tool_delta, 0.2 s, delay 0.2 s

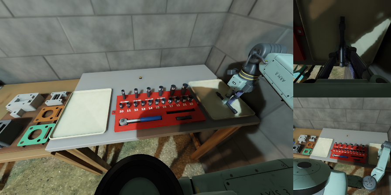R 423 410 368, 0 100 0, 98 0 19, 12. Base. Camera 460, 0 73 69, 100 0 0

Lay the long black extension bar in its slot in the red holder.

R501408482500500565488 B500500500
